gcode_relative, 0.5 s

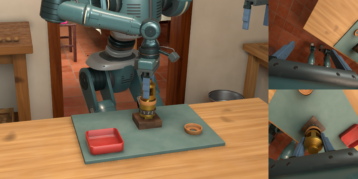R 457 -238 127, 1 0 -100, 62 -78 1, 45. L 512 210 312, 0 0 -100, 0 -100 0, 110. Base. Camera 1346 -964 605, -74 56 -38, 59 81 3

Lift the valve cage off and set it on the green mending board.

T1 G91 G1 X2.3 Y15.0 Z10.1 A0.1 B0.1 C-7.0 S34.1
